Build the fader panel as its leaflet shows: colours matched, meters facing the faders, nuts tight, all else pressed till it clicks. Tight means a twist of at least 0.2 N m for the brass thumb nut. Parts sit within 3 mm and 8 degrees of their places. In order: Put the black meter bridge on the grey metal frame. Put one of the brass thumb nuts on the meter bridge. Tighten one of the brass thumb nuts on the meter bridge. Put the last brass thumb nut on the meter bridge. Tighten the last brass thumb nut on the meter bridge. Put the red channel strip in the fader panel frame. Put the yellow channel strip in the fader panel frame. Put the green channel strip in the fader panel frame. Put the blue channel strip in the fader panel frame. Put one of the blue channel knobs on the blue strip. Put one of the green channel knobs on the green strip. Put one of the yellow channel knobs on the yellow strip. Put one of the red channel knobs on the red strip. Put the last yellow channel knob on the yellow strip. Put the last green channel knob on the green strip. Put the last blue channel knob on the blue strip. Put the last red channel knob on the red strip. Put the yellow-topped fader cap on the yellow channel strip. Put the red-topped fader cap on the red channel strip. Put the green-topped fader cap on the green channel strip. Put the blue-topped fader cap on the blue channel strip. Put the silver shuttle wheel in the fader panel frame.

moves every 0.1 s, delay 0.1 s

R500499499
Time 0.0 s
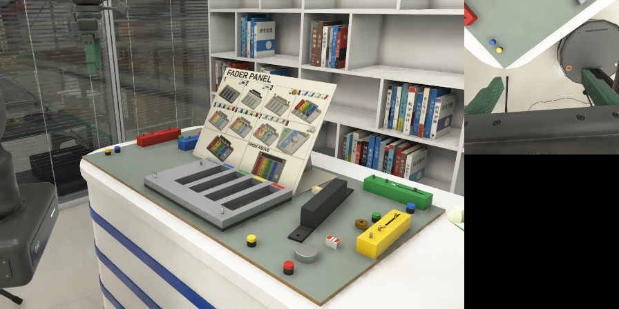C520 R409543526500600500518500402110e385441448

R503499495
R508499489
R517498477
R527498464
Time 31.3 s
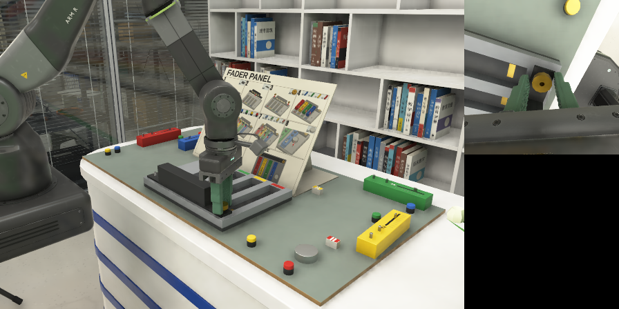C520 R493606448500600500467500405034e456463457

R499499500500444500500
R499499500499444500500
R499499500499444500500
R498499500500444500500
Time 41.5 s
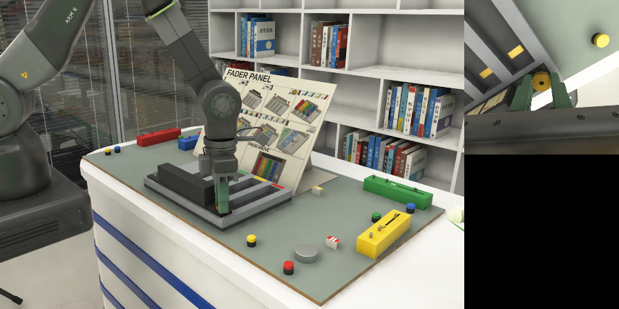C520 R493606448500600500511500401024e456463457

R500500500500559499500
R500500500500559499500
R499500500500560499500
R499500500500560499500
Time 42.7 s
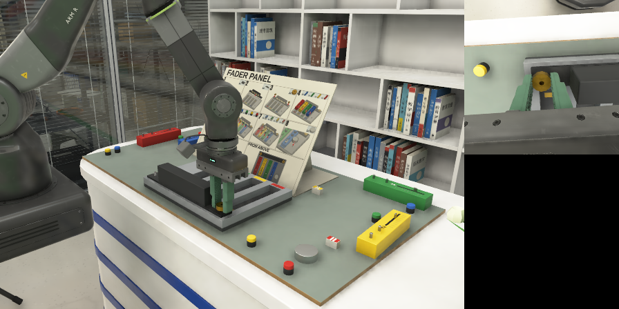C520 R493606448500600500434500575024e456463457

hold
hold
R499500500500499499515
R499500500500499499510
hold
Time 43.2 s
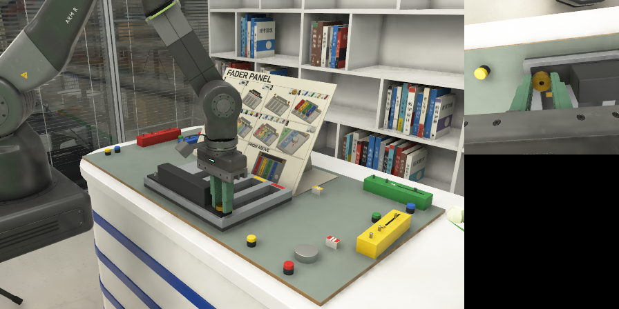C520 R493606448500600500435500576024e456463457

R499500500500500500500
R499499500500487500500
R499499500500465500500
R499499500500449500500
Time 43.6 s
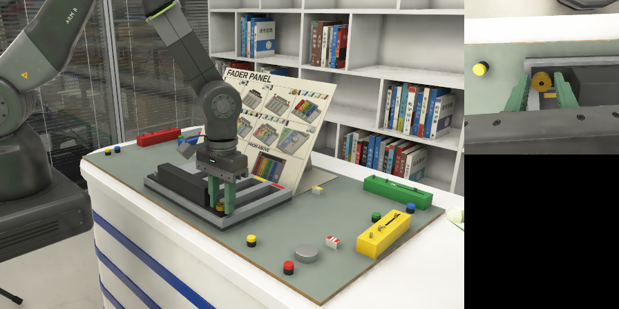C520 R493606448500600500425500566034e456463457

R499499500500445500500
R499500500500444500500
R499500500500444500500
R499499500500444500500
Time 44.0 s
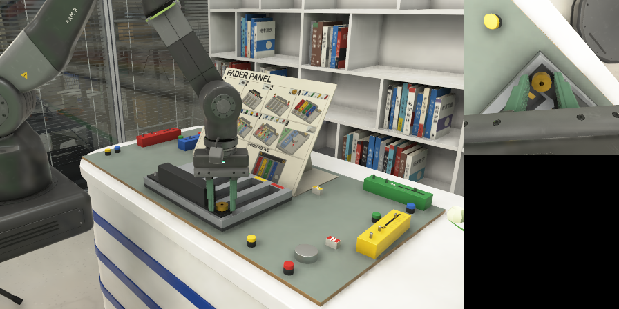C520 R493607448500600500401500489034e456464457

R499499500500444499500
R499499500500444500500
R499499500500444500500
R499499500500444500500
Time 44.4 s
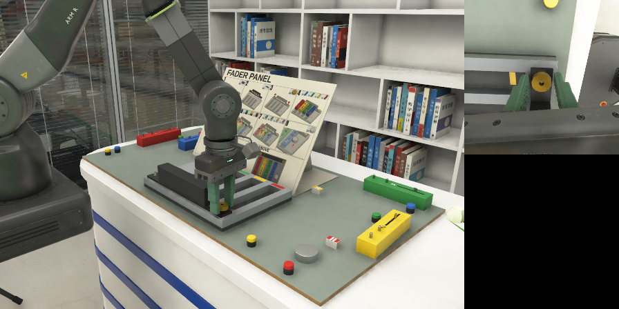C520 R493606448500600500451500413034e456463457

R499499500499444500500
R499500500499444500500
R499500500500444500500
R499499500500444500500
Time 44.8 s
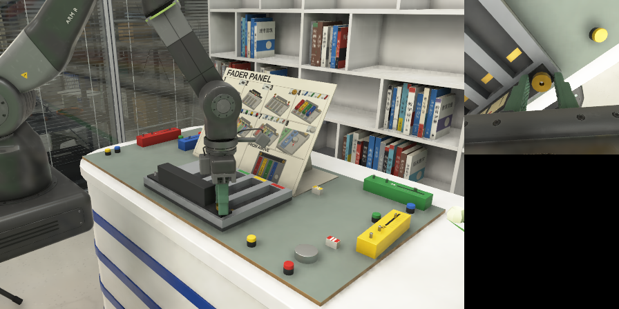C520 R493607448500600500523500403034e456464458

R499499500500444500500
R499499500500444500500
R499499500500444500500
R499499500500444500500
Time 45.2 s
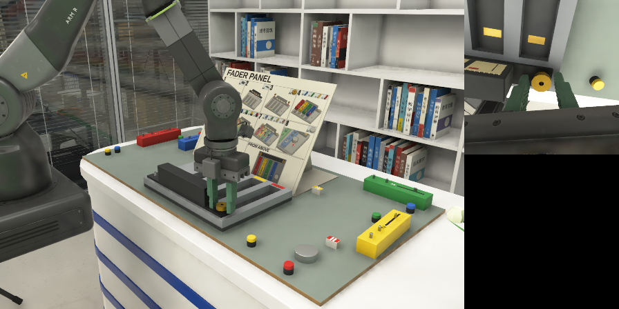C520 R493606448500600500588500452034e456463457

R499500500500444500500
R499500500500444499500
R499499500500444499500
R499499500499444500500
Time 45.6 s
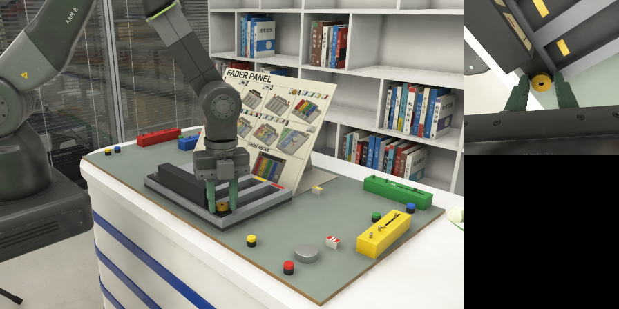C520 R493607448500600500594500534034e456464457

R499499500499444500500
R499499501500444500500
R499499500500444500500
R499499500500457500466
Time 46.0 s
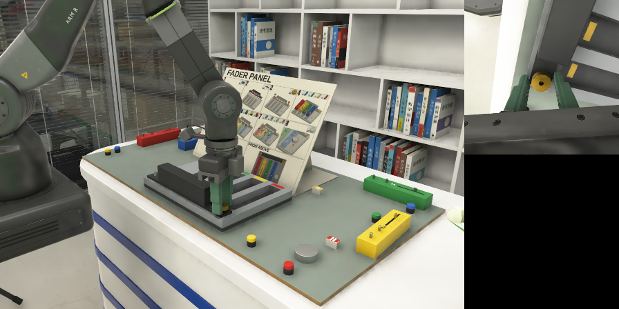C520 R493606448500600500526500596034e456463458

R499500500500479500500
hold
R499499500
hold
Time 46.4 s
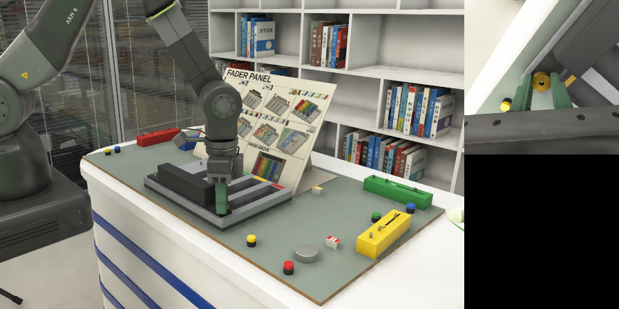C520 R493607448500600500508500600024e456464458

hold
R499499500500513499500
R499499500500537499500
R499499500500554500500
R499499500500559500500
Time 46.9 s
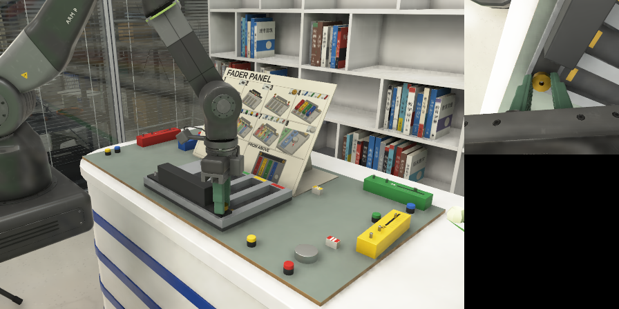C520 R493607448500600500543500590024e456464458

R499499500500559499500
R499499501500559499500
R499499501501560499500
R499499501501560499500
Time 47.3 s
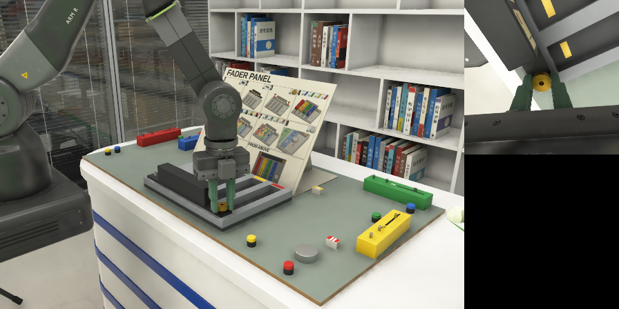C520 R493607448500600499597500523024e456464458

R499499501500559499500
R499499501500559499500
R499499501500560499500
R499499501501560499500
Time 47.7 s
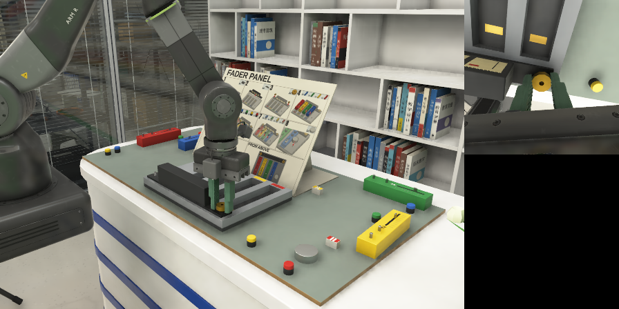C520 R493607448500600499571500430024e456464458

R500499500500559499500
R500499500500559499500
R500499500500560499500
R500499500500560499500
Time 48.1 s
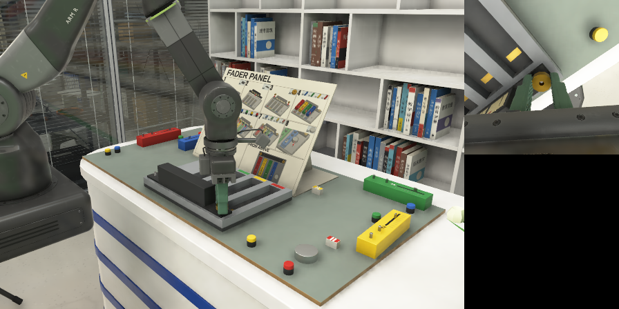C520 R493607448500600500501500400024e456464458

R500499500500559499500
R500499500500559499500
R500499500500560499500
R500499500500560499500
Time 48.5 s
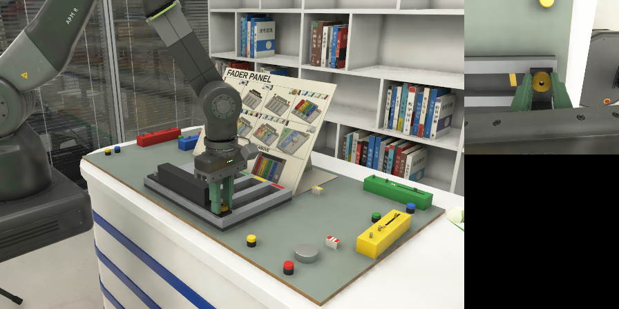C520 R493607448500600500416500446024e456464458

R499499500500559499500
R499499500500559499500
R499499500500560499500
R499499500500560499500
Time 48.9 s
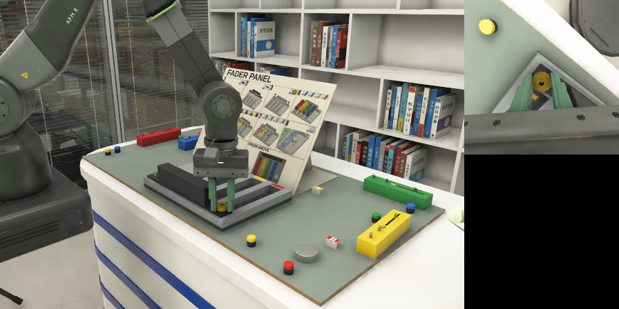C520 R493607448500600500405500532024e456464458

R499499500500546499515
R499499500500522499510
hold
hold
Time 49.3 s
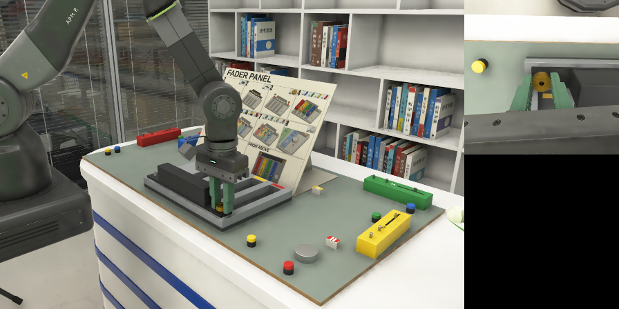C520 R493607448500600500427500568030e456464457

hold
R499500500500500500500
R499500500500487500500
R499499500500465500500
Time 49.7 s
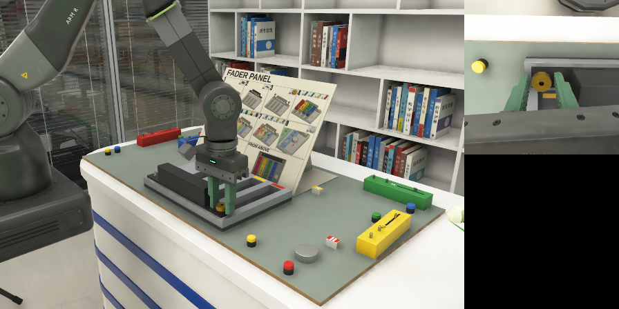C520 R493607448500600500422500562034e456464457

R499499500500449500500
R499499500500444500500
R499499500499443500500
R499499500500443500500
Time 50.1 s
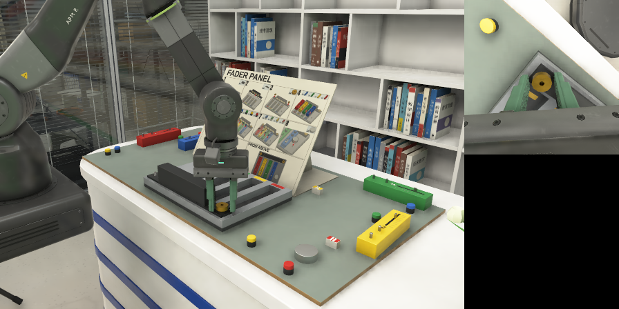C520 R493607448500600500401500486034e456464458

R499499500500443500500
R499500500500443500500
R499500500500443500500
R499499500500444500500
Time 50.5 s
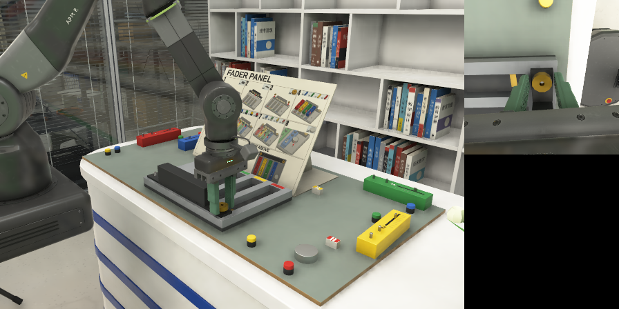C520 R493607448500600500437500422034e456464458

R499499500500444500500
R499499500500443500500
R499499500500443500500
R499499500500443500500
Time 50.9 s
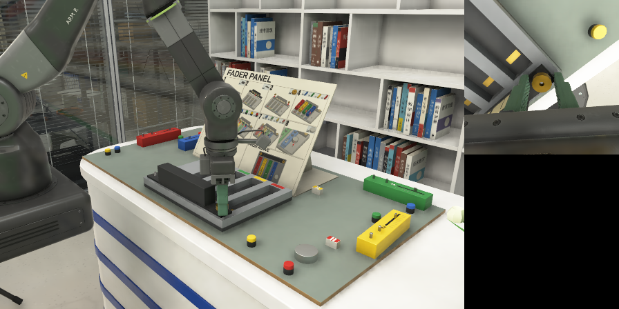C520 R493607448500600500528500404034e456464457

R499499500500443499500
R499500500499443499500
R498499500499443500500
R498499500500444500500
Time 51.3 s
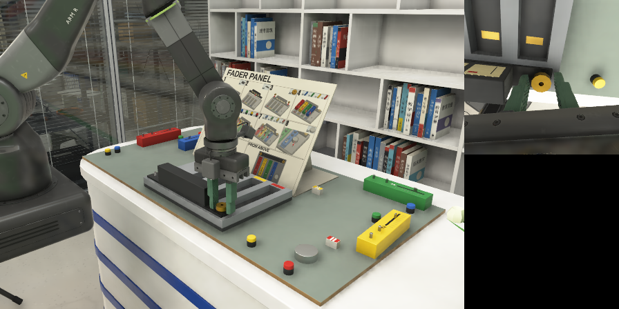C520 R493607448501600500586499449034e456464458

R499499500500444500500
R499500500500443500500
R499500500500443500500
R499499500500443500500
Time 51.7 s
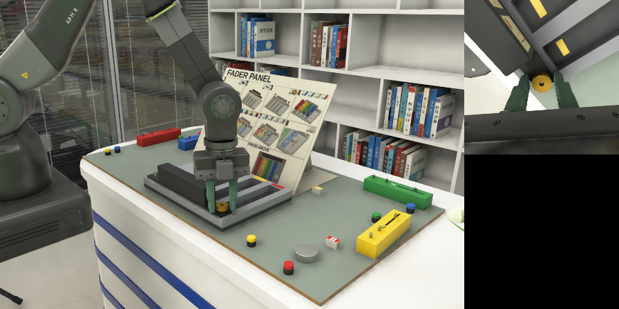C520 R493607448500600500591500541034e456464457

R499499500499456500466
R499499500500479499500
hold
R499499500500500500500
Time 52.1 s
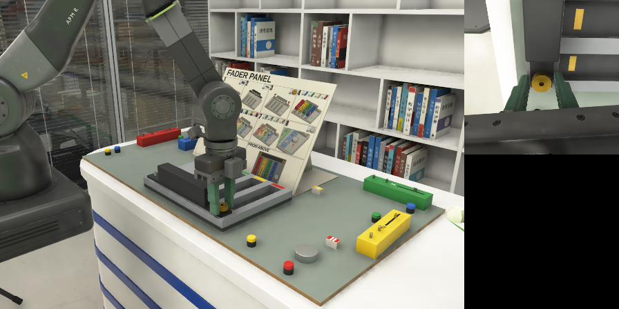C520 R493607448500600500568500574034e456464458

hold
hold
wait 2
R499499500500524500500
R499499500500549500500
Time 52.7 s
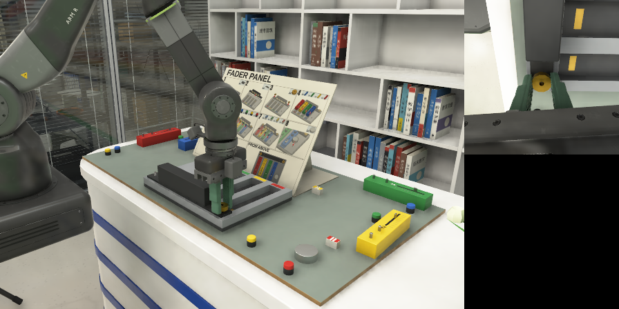C520 R493607448500600500571500570024e456464457

R499499500500557500500
R499499500500558500500
R499499500500558500500
R499499500500558500500
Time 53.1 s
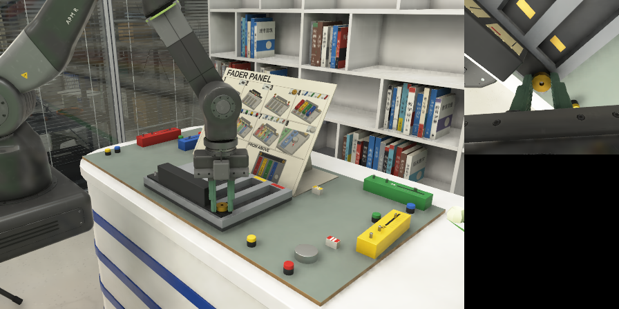C520 R493607448500600500600500492024e456464458

R499499500500558500500
R499499500500558500500
R499500500500558499500
R499500500500558499500
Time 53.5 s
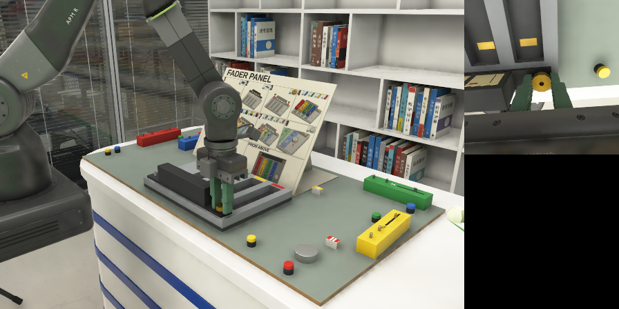C520 R493607448500600500558500419024e456464458

R499500500500558499500
R499500500500558499500
R499500500500559499500
R499500500500559499500
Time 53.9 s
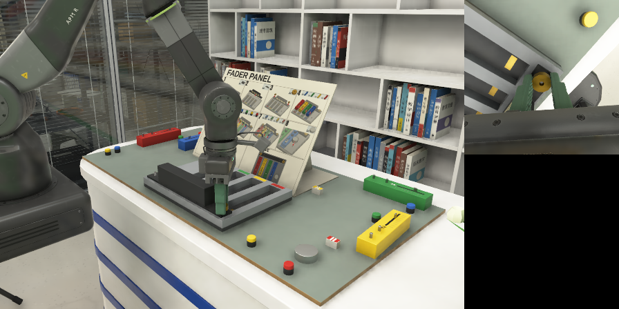C520 R493607448500600500475500403024e456464458

R499500500501558499500
R499500500501558499500
R499500500500558500500
R499500500500558500500
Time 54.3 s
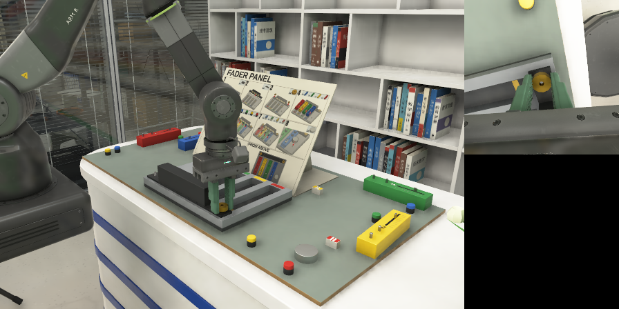C520 R493607448500600500409500458024e456464458

R499500500500558499500
R499500500500554499515
R499500500500534499510
R499500500500512499500
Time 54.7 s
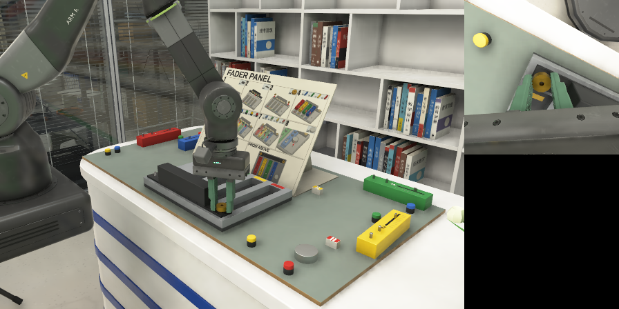C520 R493607448500600500407500536024e456464458

hold
hold
R499499500500500500500
R499499500500497500500
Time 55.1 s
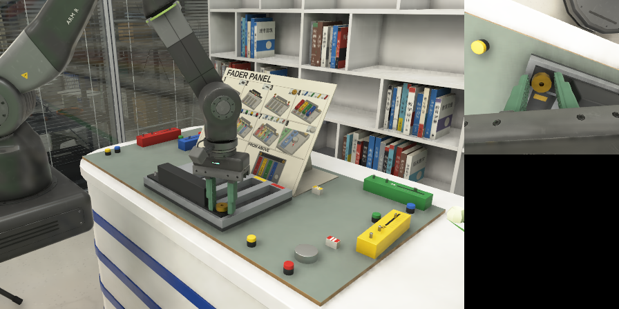C520 R493607448500600500408500540034e456464458

R500499500500478500500
R499499500500458500500
R499499500500450500500
R499499500500452500466
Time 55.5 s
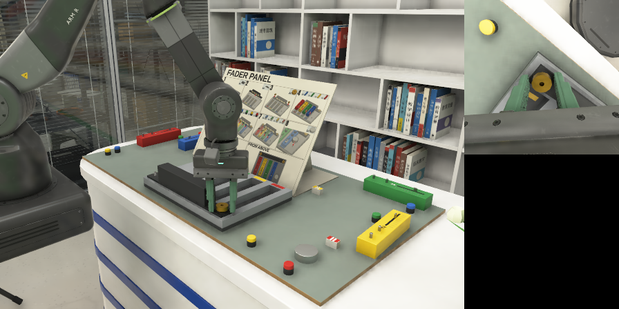C520 R493607448500600500400500490034e456464458

R499499500500470500500
R499499500500489500500
hold
hold
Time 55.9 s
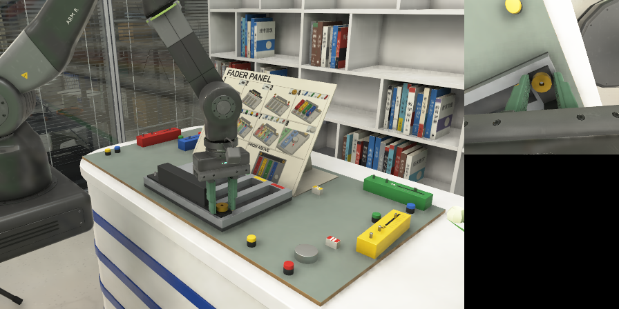C520 R493607448500600500407500464025e456464458

hold
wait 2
R499499501500510499500
R499499501500520499500
R499499500500523500500
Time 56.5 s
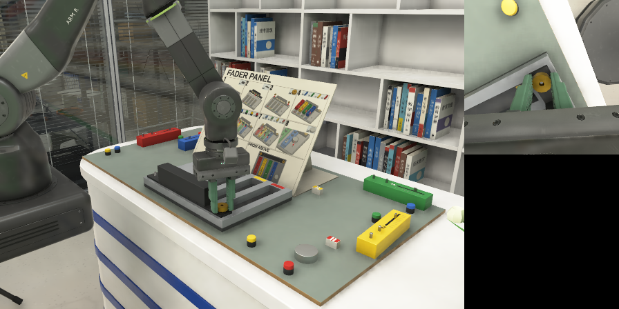C520 R493607448500600500404500473024e456464458

R499499500500523500500
R499499500500523499500
R499499501500523499500
R499499501500517500500
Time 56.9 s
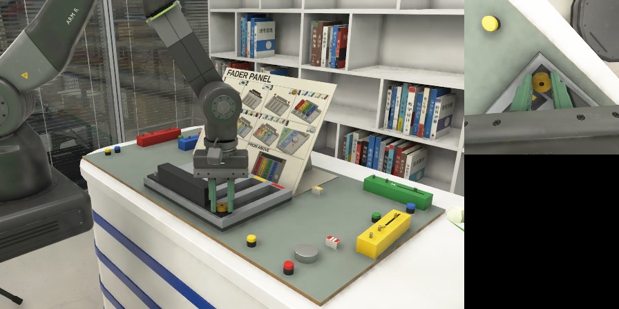C520 R493607448500600499401500511024e456464458

R499499501500511500500
R499499500500509499500
R499499500500497500500
hold
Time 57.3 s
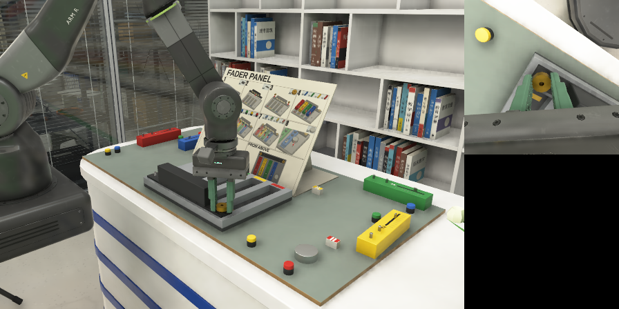C520 R493607448500600499402500522024e456464458

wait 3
R499499500500499500515
R499499500500499500510
hold
hold
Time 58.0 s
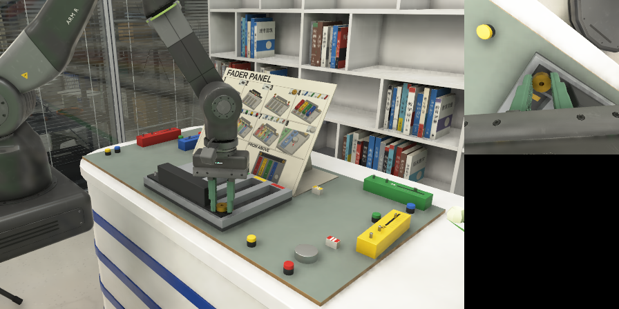C520 R493607448500600499401500517024e456464458

hold
hold
R499495500
R499488500
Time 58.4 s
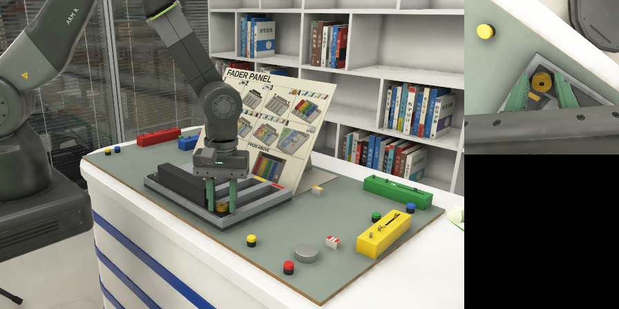C520 R493607448500600499401500516034e456464458

R498477503
R496465507500499499500
R492462518501498500500
R487467533501497500500
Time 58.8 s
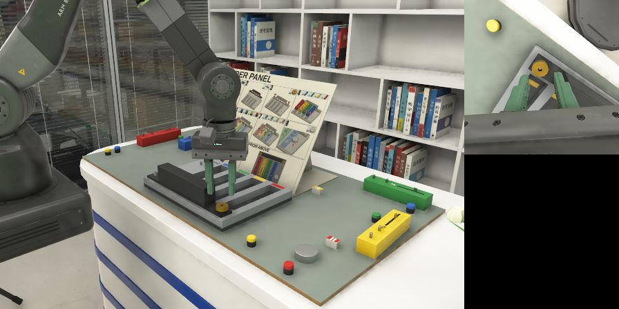C520 R492595450500600500401501515034e448458457

R483478547501495500508
R479490556502494500500
R477498561503494500500
R477500563503493500500
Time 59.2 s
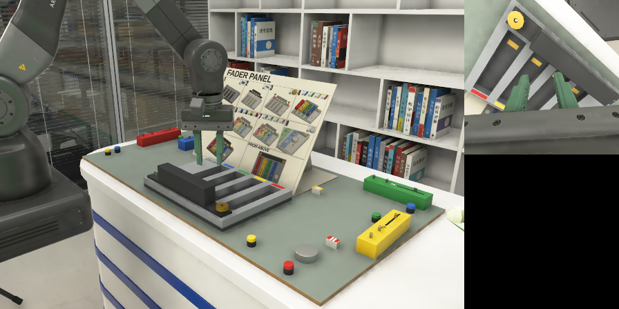C520 R485588471500600502400500508042e436451464

R477500563503493500500
R477500563503494500500
R477500563503494500500
R477500563503493501500
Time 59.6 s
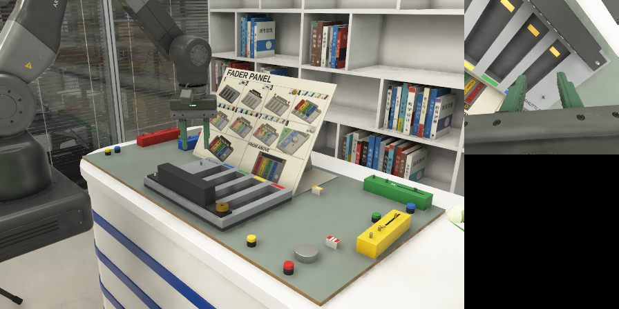C520 R475588499500600505400501498042e429451476

R477500563503493501500
R477500563503493500500
R477500563503494500500
R478500563503494501500
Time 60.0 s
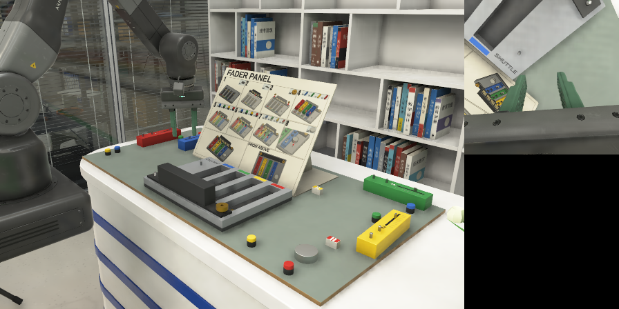C520 R465588526500600508401500488042e422453488

R481501564503493501500
R486501565503493501500
R493500566504493501500
R500500566504493501500
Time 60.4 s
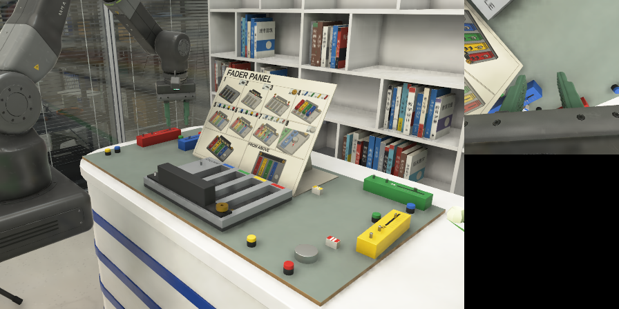C520 R458588554497599511402500478042e418459501

R508500565503493501500
R516500563503493501500
R522500561503493501500
R527500559503493501500
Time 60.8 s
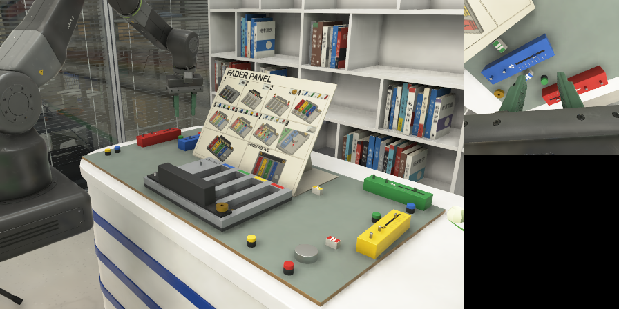C520 R462588582494599514405499468042e420470515

R531502557503493500500
R531505554503494500500
R527514546503495501500
R521525536502496501500
